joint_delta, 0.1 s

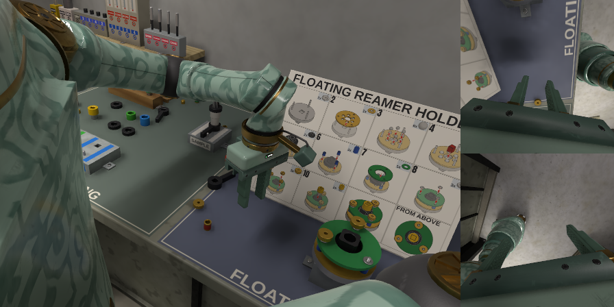R joints 92 -13 75 117 38 132 27, 320 -477 224, 0 0 -100, 0 -100 0, 110. L joints 61 46 -59 122 122 -134 -126, 389 201 109, 0 0 -100, -88 -47 0, 34. Torso joints 382. Base. Camera 221 -260 526, 21 81 -55, 98 -19 8

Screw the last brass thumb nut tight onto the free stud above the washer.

R500500500500501500500500 L473560503552477535565500
